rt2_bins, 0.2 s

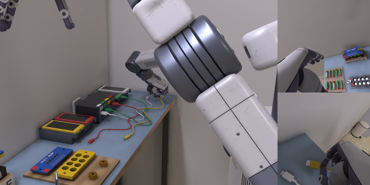R 223 -852 824, 1 -25 -97, -100 -3 0, 0, tips 17 37 106, 20 52 108, 6 45 63, -10 41 57, -22 41 51. L 529 -50 1259, 0 0 -100, -100 0 0, 96, tips 15 12 123, 21 -106 124, 4 -106 125, -13 -107 122, -28 -104 102. Base. Camera 364 593 1337, -3 -95 -32, -100 4 0

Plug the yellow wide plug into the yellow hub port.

0 136 142 146 128 128 153 255 128 128 128 128 128 128 128 127 129 128 128 128 128 128 129 128 128 128 128 128 128 0 128 128 128 128 128 128 128 128 128 128 128 128 128 128 128 128 128 128
